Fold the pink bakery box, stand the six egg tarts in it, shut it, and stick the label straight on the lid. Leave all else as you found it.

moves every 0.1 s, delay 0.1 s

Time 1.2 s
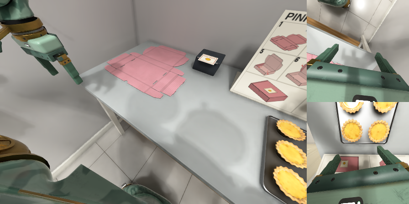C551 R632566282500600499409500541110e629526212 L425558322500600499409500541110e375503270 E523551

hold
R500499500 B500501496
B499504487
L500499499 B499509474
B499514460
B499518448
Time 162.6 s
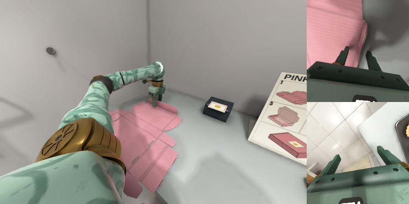C531 R634574180499600500458500591110e585534128 L507590391500600499563500577051e445543354 E565531

L500500501500500500496
hold
L500500500500500500496
hold
L500499499501500500496
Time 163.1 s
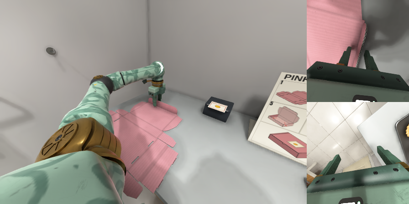C531 R634574180499600500458500591110e585534128 L507590391500600499563501577039e445543354 E565531

hold
L500499500500500500496
L499500500
L499500500500500500496
hold
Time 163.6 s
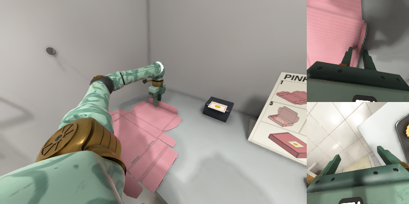C531 R634574180499600500458500591110e585534128 L507590391500600500563500577031e445543354 E565531

L500499500500500500496
hold
L500500500500500500496
hold
L500500500500500500496
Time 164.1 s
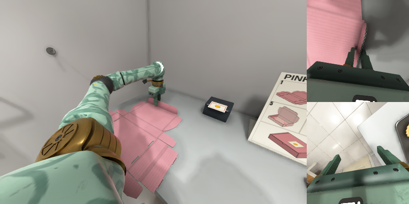C531 R634574180499600500458500591110e585534128 L507590391500600500563500577019e445543354 E565531

hold
L499499500500500500496
hold
L499499499500500499497
L500500499
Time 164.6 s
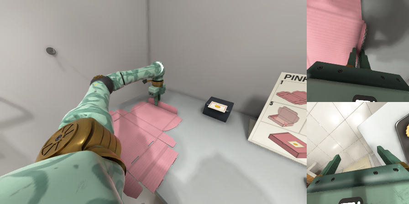C531 R634574180499600500458500591110e585534128 L507590391500600500563500577011e445543354 E565531

L500500500500500500497
hold
hold
hold
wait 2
L505499496
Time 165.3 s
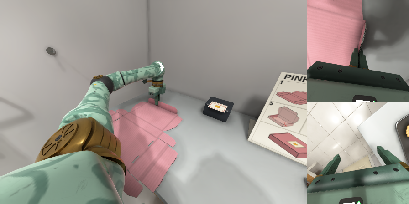C531 R634574180499600500458500591110e585534128 L507590391500600499563500577003e445543354 E565531

L512498492
L521498487500501500500
L527498484500501500500
L531499482500501500500
L533500480500501500500
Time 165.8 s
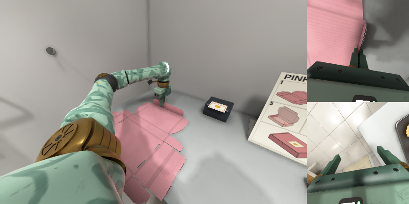C531 R634574180499600500458500591110e585534128 L516590385500600500564500577003e450541355 E565531

L534500480500501500500
L534499480500501500500
L533499480500501499500
L533499481500501499500
L533499481500502500500
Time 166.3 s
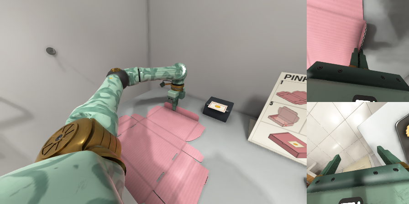C531 R634574180499600500458500591110e585534128 L534590375500600500566500575003e463537357 E565531

L533499481
L532499480500501499500
L530499482500501499500
L523499486
L515500491500501499538
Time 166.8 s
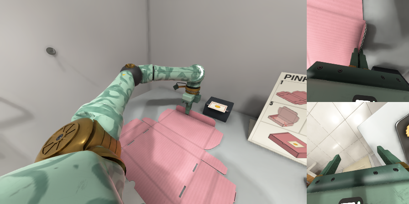C531 R634574180499600500458500591110e585534128 L550590366500600500568500573003e478532356 E565531

L507500495
hold
L500500500500500500500
hold
L499499500
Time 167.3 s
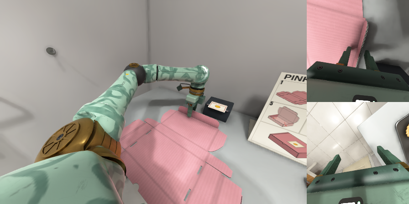C531 R634574180499600500458500591110e585534128 L553590364500600500568500573041e481531355 E565531

hold
hold
hold
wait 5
L499480500
L498463500500498500509
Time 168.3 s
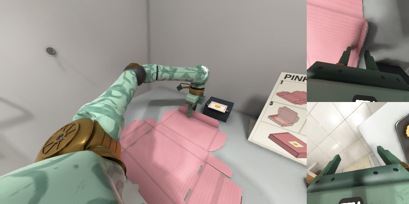C531 R634574180499600500458500591110e585534128 L553590364500600500568500573041e481531355 E565531

L493460498500488500500
L486469498499477500519e488489499
L480479498499468500500
L476486498499464500512
L473491497499463500500
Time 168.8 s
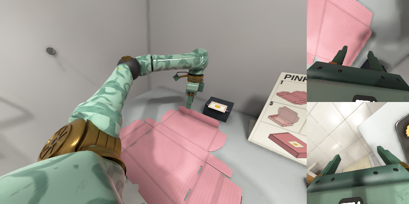C531 R634574180499600500458500591110e585534128 L547574364501600499539500592073e476525354 E565531

L471496498498462500512
L472503498498462500500e472506501
L475509498498463501512e475510501
L479516498499463501500e480511501
L482521498499463501512e482513501
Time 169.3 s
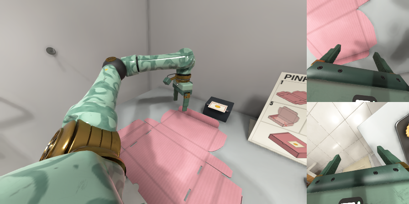C531 R634573180499600500458500591110e585534128 L534575362501600498473502596098e462525354 E565531

L484524498499462500500
L487524499499465500500
L492515499499478500500
L497505499499491500500
L499500500
